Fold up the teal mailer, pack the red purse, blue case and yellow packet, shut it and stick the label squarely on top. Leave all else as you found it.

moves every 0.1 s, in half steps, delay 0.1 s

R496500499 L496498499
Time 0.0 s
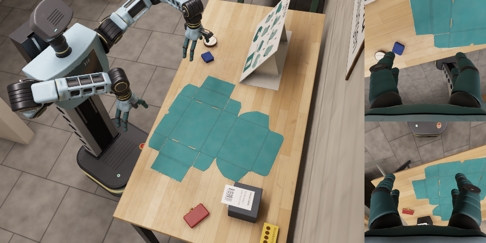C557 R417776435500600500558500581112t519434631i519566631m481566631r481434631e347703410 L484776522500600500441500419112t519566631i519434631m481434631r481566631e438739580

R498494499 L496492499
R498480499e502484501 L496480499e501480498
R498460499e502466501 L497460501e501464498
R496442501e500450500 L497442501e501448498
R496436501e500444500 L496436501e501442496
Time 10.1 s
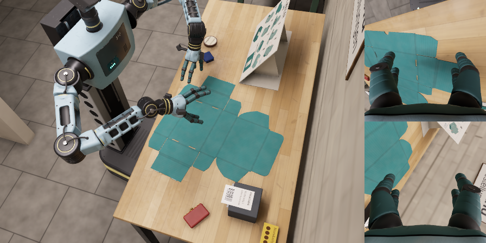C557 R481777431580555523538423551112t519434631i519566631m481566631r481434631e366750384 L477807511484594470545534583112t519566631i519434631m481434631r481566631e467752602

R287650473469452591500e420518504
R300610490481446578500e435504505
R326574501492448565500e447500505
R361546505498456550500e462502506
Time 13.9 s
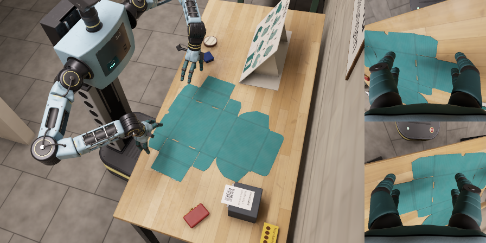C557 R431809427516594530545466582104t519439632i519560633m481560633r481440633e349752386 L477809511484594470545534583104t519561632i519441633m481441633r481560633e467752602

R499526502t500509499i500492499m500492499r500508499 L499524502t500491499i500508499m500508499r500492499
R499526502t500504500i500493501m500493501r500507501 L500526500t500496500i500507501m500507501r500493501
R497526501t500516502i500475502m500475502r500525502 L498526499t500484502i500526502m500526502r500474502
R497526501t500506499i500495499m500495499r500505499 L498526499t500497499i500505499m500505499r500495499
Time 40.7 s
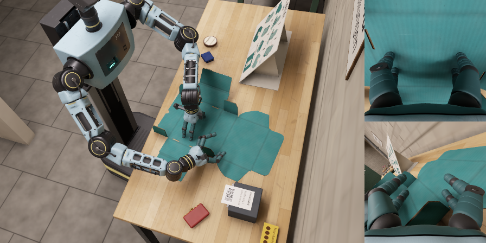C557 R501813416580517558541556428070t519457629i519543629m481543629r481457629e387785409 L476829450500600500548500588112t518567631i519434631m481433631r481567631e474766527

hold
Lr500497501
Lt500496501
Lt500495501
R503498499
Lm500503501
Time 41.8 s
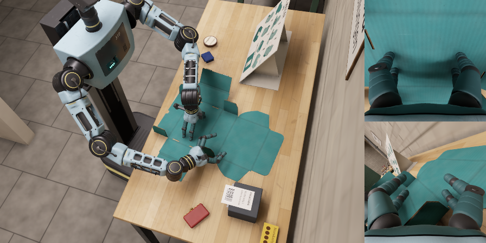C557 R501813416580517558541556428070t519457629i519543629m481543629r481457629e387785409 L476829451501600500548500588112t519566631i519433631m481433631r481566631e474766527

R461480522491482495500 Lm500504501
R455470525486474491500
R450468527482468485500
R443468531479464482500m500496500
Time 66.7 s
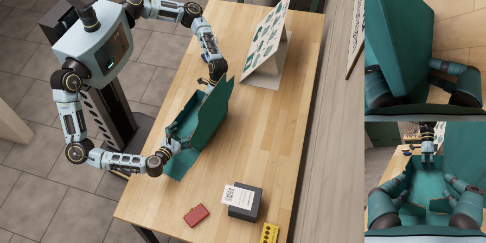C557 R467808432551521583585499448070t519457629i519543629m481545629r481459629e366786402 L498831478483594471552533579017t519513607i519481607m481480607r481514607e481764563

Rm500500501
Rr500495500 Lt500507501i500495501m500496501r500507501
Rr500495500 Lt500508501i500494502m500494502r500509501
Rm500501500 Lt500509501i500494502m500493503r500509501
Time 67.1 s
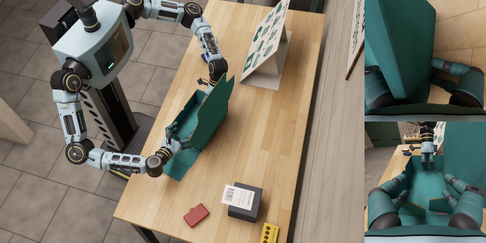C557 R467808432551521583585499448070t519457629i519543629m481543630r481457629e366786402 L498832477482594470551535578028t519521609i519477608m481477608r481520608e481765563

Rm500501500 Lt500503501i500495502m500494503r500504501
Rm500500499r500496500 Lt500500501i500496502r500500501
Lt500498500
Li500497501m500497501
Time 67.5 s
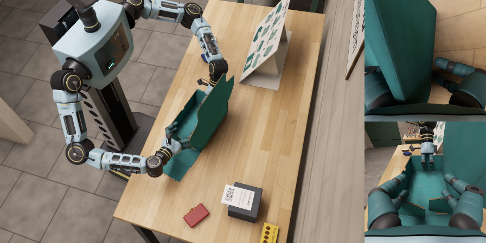C557 R467808432551521583585499448070t519457629i519543629m481543629r481457629e366786402 L497832477482594470551535578032t519522609i519474610m481474610r481522609e481765563

Rm500501500
Li500498500
hold
R506510502 L505524510t500503500i500497501m500496501r500503500
R505494504 L505508510e501494509
R505474504m500502500 L505488510t500505502i500493504m500492505r500505502e502490513
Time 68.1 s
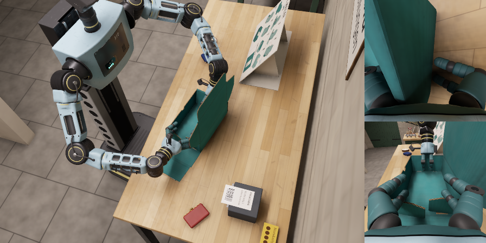C557 R467807432551521583585500448070t519457629i519543629m481543629r481455629e365786402 L498832478482594470551535579035t519524609i519473611m481472612r481524609e481765564

R501448496498500499500 L505454510497500503500t500504503i500489507m500488507r500505503e507478517
R492428487496496494500t500501498i500499498m500500498r500502498e488470475 L502416507499500502500i500488507m500487507e509466516
R484436480487490487500t500503500i500495500m500494500r500508500 L498384506506500496500t500506505i500483509m500489507r500506505
R480458478477484481500t500507500i500489500m500488500r500514500 L496372505511500491500t500508506i500485509m500495504r500508506
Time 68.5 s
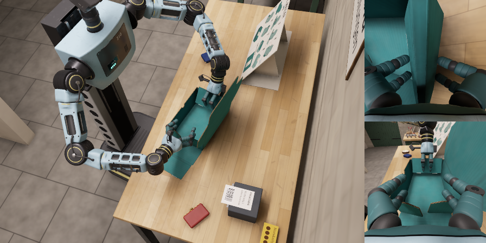C557 R466798430549523584587495450066t519459629i519540628m481541628r481458628e364782399 L499819479482594471551534579055t519529614i519459621m481460620r481529614e483760567

R483482477470478477500t500501499i500498500m500497500r500504500 L491386489517500489500t500513513i500490512m500496509r500513513
R485494476467476474500t500505499i500493499m500492499r500509499 L486408472518500489500t500509508i500501505m500501502r500509508
R486500474465476473500t500499496i500503496m500503496r500498496 L478436452521500488500t500514512i500496505m500492508r500511512
R486500474465476473500t500505499i500493498m500493498r500508498 L470458441521500488500t500505508i500503503m500497506r500507509
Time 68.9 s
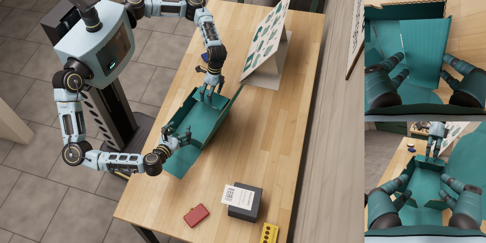C557 R464797426543532584590474464057t519463626i519536627m481536627r481464627e365779397 L497805474488597481553522582076t519545627i519452629m481456627r481542626e485753561

R483502475465476473500t500497497i500505495m500505495r500496495 L465480435522500486500t500515506i500490502m500486505r500516507
R483500475465474473500t500500499i500500499m500500499r500500499 L463498436522500484500t500502502i500501501m500498502r500504503
R483500475465474473500t500508498i500489498m500488498r500511498 L462510438524500485500t500512500i500489500m500488501r500513501
R483500475464474475500t500502493i500499494m500499494r500500494 L465514441522500484500t500514500i500485500m500485500r500515500e485486402
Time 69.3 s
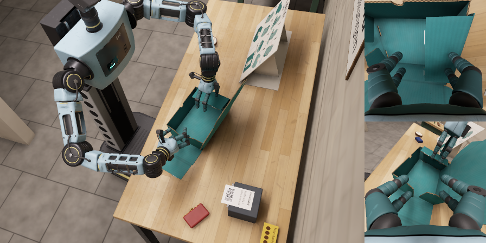C557 R462797422537541583589457481054t519464625i519534625m481534625r481466625e366777395 L492804465495600492554509584087t519552631i519449631m481449631r481551631e485750546

R483500477464476475500t500504499i500494498m500494498r500506498 L472514459517500487500
R483500477465476473500t500494498i500507495m500507495r500493495 Lm500491500
R483500477463476472500t500499500i500502500m500502500r500498500
R484500480463476472500t500507496i500490497m500490497r500510497
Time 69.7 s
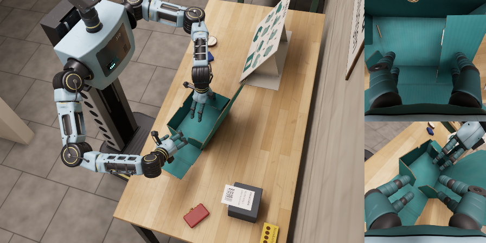C557 R458798417533554578581442506053t519465622i519534621m481533621r481467621e366774394 L488806460500600500554500584112t519566631i519434631m481434631r481566631e483749537

R484500480464474475500t500503496i500500498m500500498r500500498
R484500478464474475500t500506498i500490496m500490496r500510496
R483500477465476473500t500496498i500505497m500505497r500495497
R483500477465476473500t500501498i500499498m500499498r500501498
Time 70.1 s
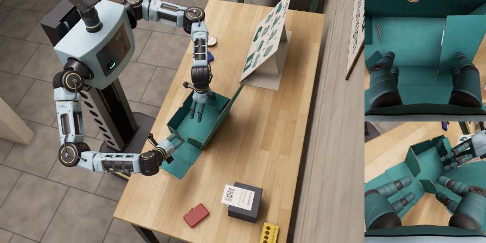C557 R456798413532564570569434529043t519469618i519528618m481528618r481472618e365772392 L489806460500600500554500584112t519566631i519434631m481434631r481566631e483749537

R483500477465476473500t500509494i500489494m500489494r500511494 L499498502
R483500477465474473500t500502497i500501498m500501498r500499498e482480490
R484502480465476473500t500504498i500493496m500494496r500507496
R484506480464476475500t500498497i500505497m500505497r500495497
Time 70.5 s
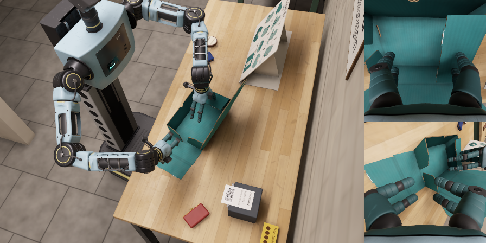C557 R453799409533572561553432551034t519473614i519524614m481524614r481476614e361769391 L489805460500600500554500584112t519566631i519434631m481434631r481566631e483749537

R481520474464478483500t500503497i500497497m500497497r500503497
R477540469463482491500t500499498i500503498m500503498r500496498
R473572463460488505500t500501497i500501497m500501497r500499497
R469600460459494515500t500500499i500501499m500501499r500499499
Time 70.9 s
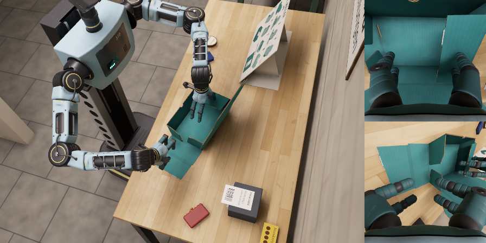C557 R450807403530582548545443569035t519474611i519525611m481525611r481474611e358767390 L489805460500600500554500584112t519566631i519434631m481434631r481566631e483749537

R468618457458498524500t500507496i500490495m500490495r500511495
R468620457460500524500t500501500i500500499m500500499r500500499
R477590469468500519500t500508495i500489493m500489493r500511493
Rt500499500i500503500m500502500r500497500
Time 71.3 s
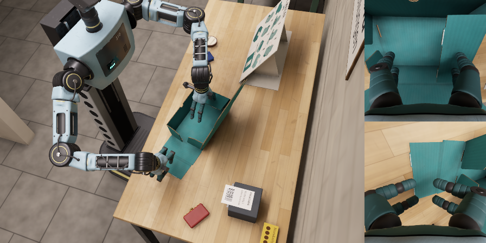C557 R446823397520592532550462578027t519478609i519521608m481521609r481479608e358769391 L489806460500600500554500584112t519566631i519434631m481434631r481566631e483749537

R493518495
R497504501
hold
hold
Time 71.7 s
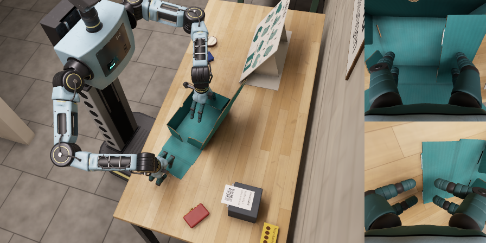C557 R445826396519594529551466579030t519477609i519523609m481522609r481477609e358769391 L489806460500600500554500584112t519566631i519434631m481434631r481566631e483749537

hold
Rm500501500
R499498504 L498500506
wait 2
R499498504
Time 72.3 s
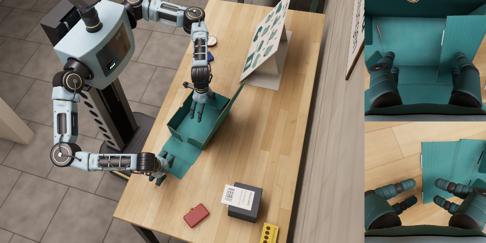C557 R445826396519594529551466579030t519477609i519523609m481523609r481477609e358769391 L488806460500600500554500584112t519566631i519434631m481434631r481566631e483749537

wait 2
R511452523513500492500t500497501i500503501m500503501r500497501
R525410543529502483500t500496503i500504503m500504503r500496503
R537378559541504478500t500495503i500504503m500505503r500495503
R539380564548510483500t500497502m500503502r500497502
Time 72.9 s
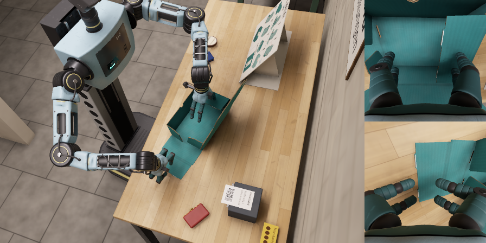C557 R447818400524590536549457575035t519474611i519526610m481526610r481475610e358768390 L489806460500600500554500584112t519566631i519434631m481434631r481566631e483749537

R537408559555524500500t500496503i500504503m500504503r500496503
R533442552561536519500t500494505i500506505m500506505r500494505
R530468547567544534500
R529482546570548541500t500494504i500507505m500507505r500493505
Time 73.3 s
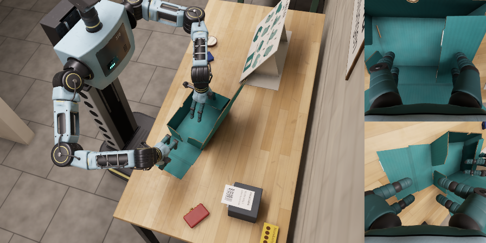C557 R454803410530574560562437547048t519468616i519532615m481532615r481468615e362770391 L489806460500600500554500584112t519566631i519434631m481434631r481566631e483749537

R528486548569550545500t500496503
R528486548569550545500t500495505i500506505m500506505r500494505e522524516
R526488547569550545500e514524515
R526488547569550545500t500496506i500505507m500504507r500495507e505526517
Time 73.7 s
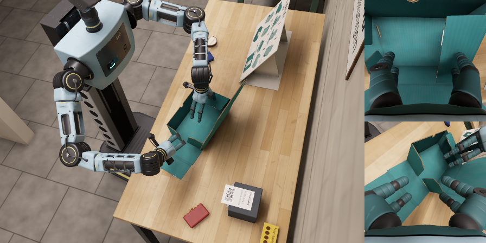C557 R458801417532557575582444508059t519462620i519537619m481537619r481463619e366774394 L489806460500600500554500584112t519566631i519434631m481434631r481566631e483749537

R526488547569548545500i500503505m500503505r500497505e495530520
R526488547569548545500t500497506i500504507m500504507r500496507e489530519
R524492546569550545500t500497505r500498505
R524498546565548544500
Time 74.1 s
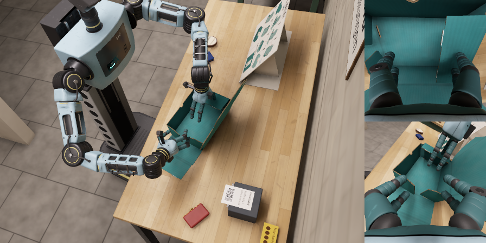C557 R463799424542535584590471467068t519458626i519542626m481542626r481458626e364779397 L489806460500600500554500584112t519566631i519434631m481434631r481566631e483749537

R524518546550536532500i500500502
R523540544531522519500
R519552536
R514554528505504504500
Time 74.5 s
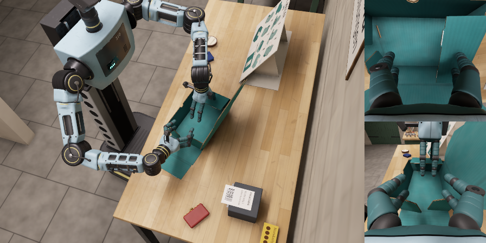C557 R468803432553521582584499446070t519457629i519543629m481543629r481457629e363784401 L488806460500600500554500584112t519566631i519434631m481434631r481566631e483749537

R510544520
R506532515
R503528510
hold
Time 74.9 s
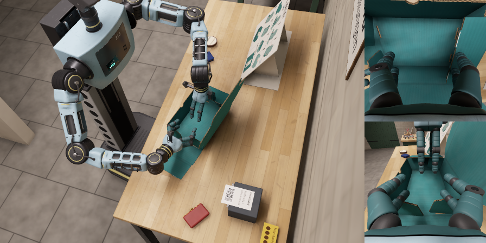C557 R469807435554520582584500445070t519457629i519543629m481537628r481460629e365786403 L488805461501600500554500584112t519566631i519434631m481434631r481566631e483749537

Rm500507501r500497501
Rm500510501r500495501
R501520498m500513501r500493501
Rm500516500r500492500
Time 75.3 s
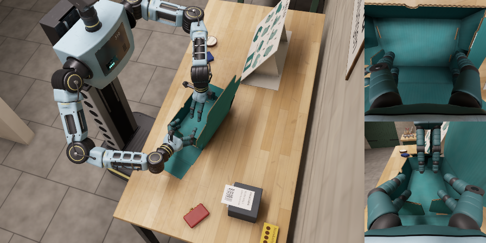C557 R469807435554521582584500445070t519457629i519543629m481534629r481462629e365786403 L488806460501600500554500584112t519566631i519434631m481434631r481566631e483749537

R503520499t500504494i500495491m500507492r500499491 L503494503497500503500t500496500i500504500m500503500r500497500
R505522504t500506497i500493500m500503500r500502500 L507476515489500509500t500490503i500516504m500516504r500483504
R507522509t500514498i500480497m500488497r500517497 L515456531480502514500t500495500i500505500m500505500r500494500
R509522511t500522494i500467490m500476491r500530490 L523452544474502519500t500497499i500503499m500503499r500496499
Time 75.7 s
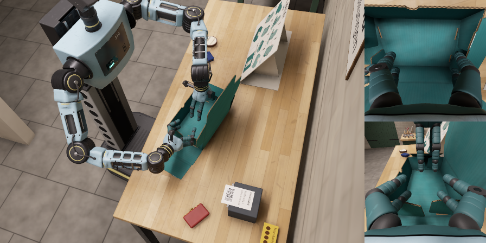C557 R470807435554521582584500445056t519463626i519535627m481527625r481468626e366787403 L489802462497600495554506584100t519559633i519443633m481443633r481556633e484749541

R510520514t500522493i500467486m500476488r500529487 L528458552474502519500t500493498i500505498m500505498r500500498
R506512515t500519491i500472484m500477486r500525485 L533470558474500519500t500497499i500502499m500501499r500497499
R502510511t500512487i500485478m500486479r500516478 L533478562475500517500t500490500i500509500m500509500r500495500
R502508507t500492491i500517494m500517494r500483491 L538486562475500517500t500495500i500504500m500503500r500495500
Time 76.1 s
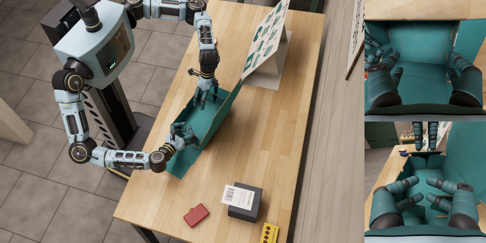C557 R471809437553521582584501445000t519488616i519501610m481504613r481493613e367787404 L494797470487597480553524581092t519554631i519445631m481445632r481555631e486750556

Rr500479492 L540492562475500517500t500489499i500511499m500510500r500489499
Rt500490497r500477496 L540494561475500517500t500495500i500504500m500509498r500490499
Ri500510501m500510500r500482498 L539500564475500517500t500495498i500509495m500510494r500491496
Rm500506500r500487500 L540512569473500518500t500494491i500505496m500509490r500494495
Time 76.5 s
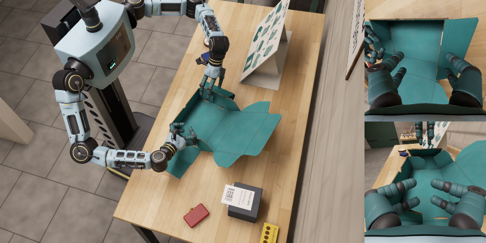C557 R472809437553522582584501445028t519477609i519521609m481522609r481479604e367787404 L500796480478592467550540577075t519545631i519454631m481456630r481545630e484752569

Rr500487501 L544526575470500519500t500494491i500508490m500506491r500494491e476516568
Rm500501500r500486502 L548540576469500521500t500495491i500506491m500505491r500495491e475518561
R497506503m500499500r500485503 L547544573470500519500t500494493i500506492m500506493r500494492
Rr500485504 L533534552t500493494i500506493m500506494r500494493
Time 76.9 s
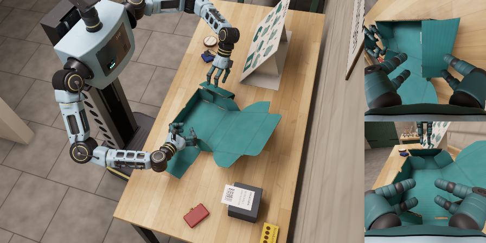C557 R472809437553522582584501445029t519477609i519523609m481525609r481479604e367787404 L507801491468582453545557568059t519537620i519462621m481463619r481538621e480755580

Rm500498500r500484504 Lt500497499i500504499m500504499r500496499
Rm500499500r500485504 Lt500491497i500516495m500514495r500485495
Rr500485504 Lt500497499i500505499m500505499r500495499
Lt500492497i500511496m500511496r500489496
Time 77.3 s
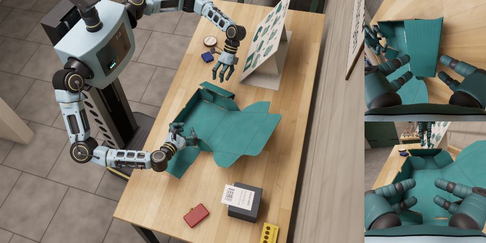C557 R472809437553522582584501445030t519477609i519523609m481523609r481477607e367787404 L510803495466579449543562566042t519530617i519471617m481472616r481529617e479756582

Rr500486503 Lt500503500i500495499m500494500r500505499
Lt500504500
Rr500488502
L496498499
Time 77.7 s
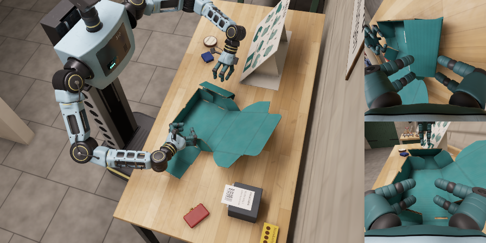C557 R472809437553522582584501445030t519477609i519523609m481523609r481475610e367787404 L510803495466579449543561566045t519531616i519470616m481469615r481530615e479756582

Rr500489502
Rr500490501
hold
Rr500491501
Rr500492501
Lt500502501i500497501m500498501r500502501
Rr500493501 L469486487509500493500t500508508i500492508m500492508r500508508
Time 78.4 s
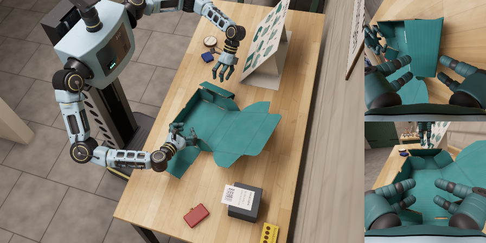C557 R472809437553522582584501445030t519477609i519523609m481523609r481474610e367787404 L510803495466579449543561566048t519532616i519468616m481468616r481532615e479756582

L423464465525500483500t500506506i500494506m500494506r500506506
Rr500494501 L383450447541502474500t500508510i500488513m500488514r500512514
L362448435549502468500t500505508i500492509m500492509r500508509
Rr500495501 L360468433550502466500t500512508i500487508m500488508r500512508
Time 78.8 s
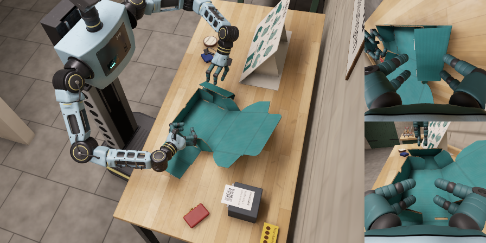C557 R472809438553522582584501445030t519477609i519523609m481523609r481475610e367787404 L495797488475590464550543575069t519542627i519457628m481457628r481543628e481752579

L367492431550500466500t500511504m500491503r500509503
Rr500495501 L383524430545500469500t500510502i500491502m500491502r500509502e526490363
Rr500496501 L398550427541500472500t500513501i500488501m500488501r500512501e514498348
L421574435533500478500t500509500i500491500
